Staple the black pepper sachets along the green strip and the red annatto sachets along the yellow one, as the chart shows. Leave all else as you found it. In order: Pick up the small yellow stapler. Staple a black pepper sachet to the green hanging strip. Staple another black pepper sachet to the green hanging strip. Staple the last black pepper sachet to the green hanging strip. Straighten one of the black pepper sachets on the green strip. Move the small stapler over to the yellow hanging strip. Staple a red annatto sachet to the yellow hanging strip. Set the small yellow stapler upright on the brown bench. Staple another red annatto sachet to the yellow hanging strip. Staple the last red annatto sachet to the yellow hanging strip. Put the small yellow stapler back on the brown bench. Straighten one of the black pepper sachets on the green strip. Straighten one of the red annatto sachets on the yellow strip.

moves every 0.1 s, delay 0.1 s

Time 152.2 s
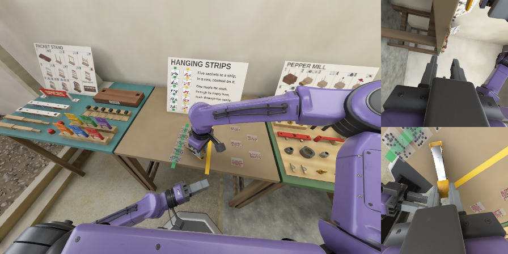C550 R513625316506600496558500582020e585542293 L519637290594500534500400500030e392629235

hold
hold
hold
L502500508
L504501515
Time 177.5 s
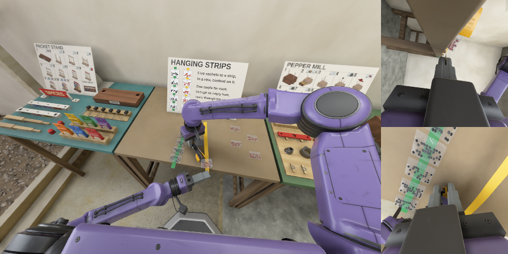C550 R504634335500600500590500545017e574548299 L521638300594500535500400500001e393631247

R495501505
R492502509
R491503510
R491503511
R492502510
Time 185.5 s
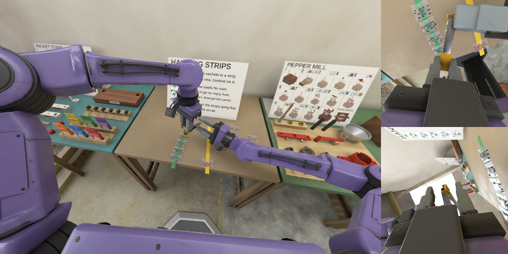C550 R513609346422500563482596477045e625586270 L498603334495600495571500429020e430529295

R527502476499492486500
R523504480498489478500e517500465
R519505485497487475500e512506470
R516506488497487475500e507505480
R514505490497488476500e504500489
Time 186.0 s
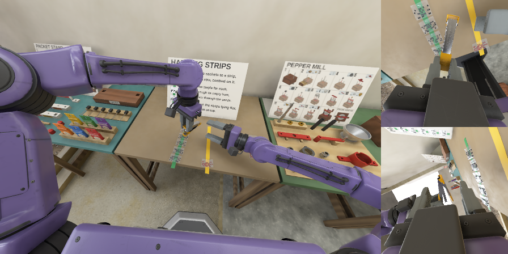C550 R522610339417520553507596474062e631586257 L498603334495600495571500429020e430529295

R514504488497485474500e502491497 L501503501500497500500
R517505486496482468500e501486503 L504508502500492500500
R522506484496479462500e498483510 L508517504500484500500
R525506482495477458500 L513526506500475500500
R528506482495476456500 L516534508500467500500
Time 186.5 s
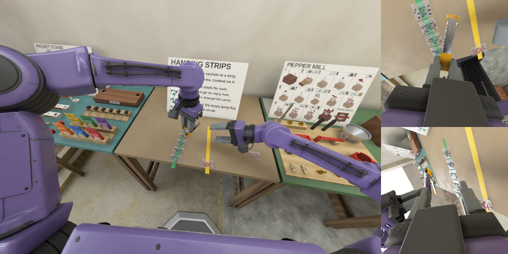C550 R528612333423555532550583477062e631581258 L500606335496600494579500439020e433529296

R530506482495476456500 L519539510501463500500
R531505483495476455500 L519541510501461500500e529510509
R532504483495476455500 L519541510501461500500e528512509
R532502484496476455500 L516539508501466500500
R532501484496476455500 L512535506501476499500
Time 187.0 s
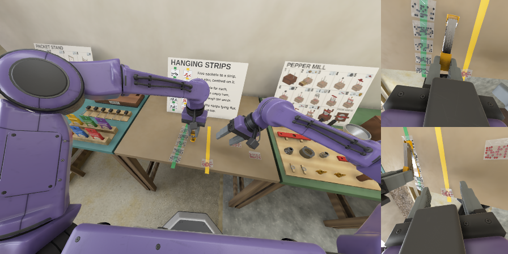C550 R539615327459591509591541496062e626573269 L506621339498600493599501483020e444533299

R530500486496479459500e477473530 L507529503
R525499490496483467500e480478524 L504522502
R517499493497488477500e485485517 L501515501
R510499497498493486500
L500503500500500500524
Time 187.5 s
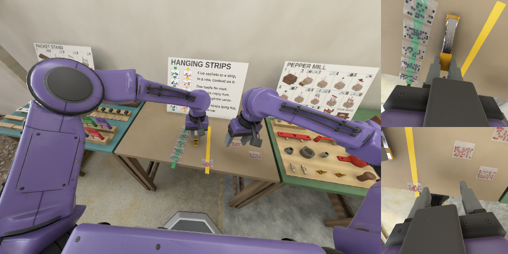C550 R548614323498600500599502516062e620566277 L508630340500600493600500495020e447536301

hold
R500500499
hold
hold
hold
L500492500
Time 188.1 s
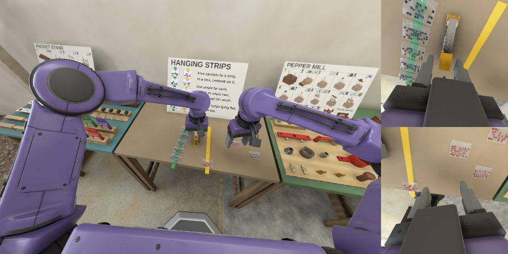C550 R549614323501600500599500517062e619565278 L508630340500600493600500494044e447536301

L501484497499500498486
L503480484497502489500
R499500500 L505482467495505478500e449496496
R492502502500501500500 L507489449492509467500e425507498
R481504505499504500500 L508494436490511459500e410524499
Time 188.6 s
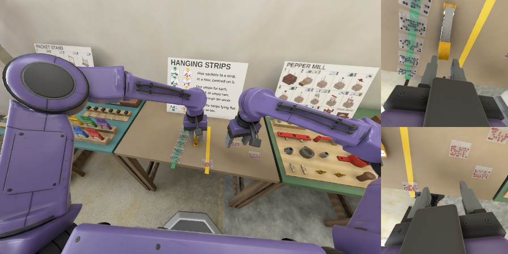C550 R548614323500600500599500517062e619565278 L509625333516598489598483491030e435534300

R464508511498507500500 L509496429489512454500e405542499
R448513517497511500500 L509498426488512451500
R436516524496512500500e446498545 L510499427488512450500
R429518529497512500500e436500546 L509502431488510451500
R428518532497510500500e432505542 L509506442492502455500
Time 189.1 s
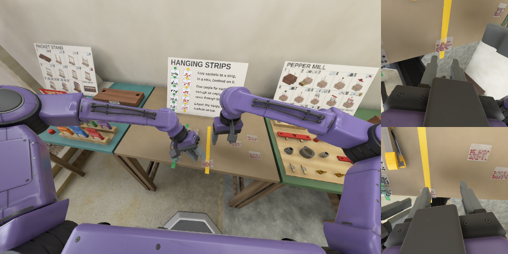C550 R531619329501600495600500505062e604564292 L513625306565570470569429484030e403555299

R430517532498509501500e433507535 L509510455496492460500
R443514527499507501500e442507526 L509513468500480466500
R457510521e456507517 L509514478502472471500
R474506513 L508514485502470477500
L506513490502472481500
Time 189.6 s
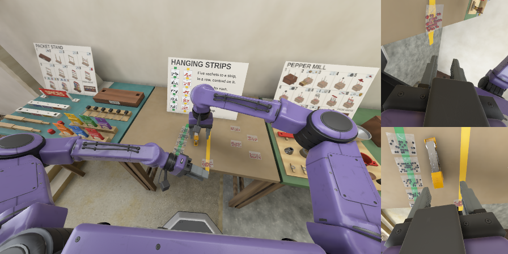C550 R510624339500600493600500496062e583566302 L517629293593533486532406494030e388583289

L505513493501475484500
L504514494501476486500
L503514495501477487500
L503514496501477487500e501566439
L503514497502478487500e506560437
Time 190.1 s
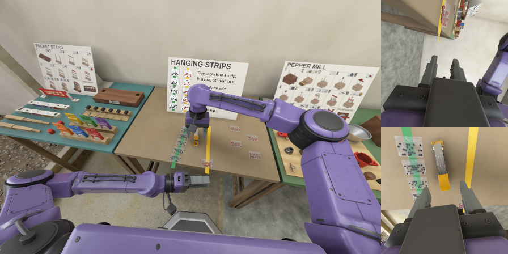C550 R509624340499600493600500496062e582566302 L519633290598515515515401500030e384608273

L502514497501479487500e510552439
L502512497501481488500e512542447
L501509497501485491500
hold
hold
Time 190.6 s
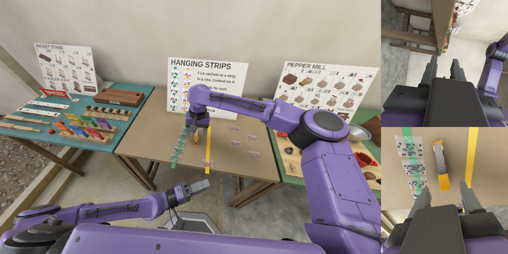C550 R509624340499600494600500496062e582566302 L520638289593501537501400500030e387623255

R500500500
hold
hold
R500506500499501500500
R500513500499501500472
R501518500
